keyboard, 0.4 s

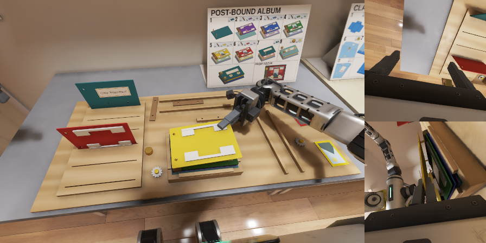R 116 365 269, -77 12 -63, 13 99 2, 5. L -480 249 262, 0 100 0, 99 0 11, 110. Base. Head -7 52. Camera 464, 0 79 62, 100 0 0

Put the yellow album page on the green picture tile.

R> f11 z15
